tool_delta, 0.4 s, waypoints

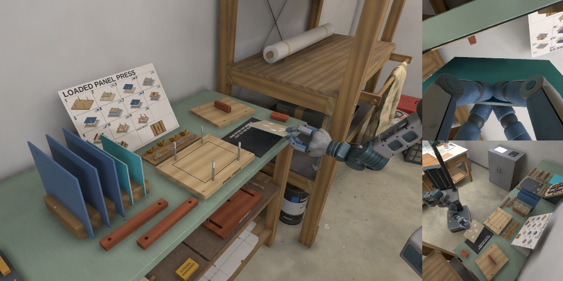R 327 592 994, -77 1 64, -28 -90 -33, 4, tips 0 -12 156, 12 0 157, 0 11 157, -11 0 156. Base. Camera 666, 1 54 84, 100 -2 0

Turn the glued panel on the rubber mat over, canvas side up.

R510482501507490463496t500521487i465500474m501466475r532500476 B500500500
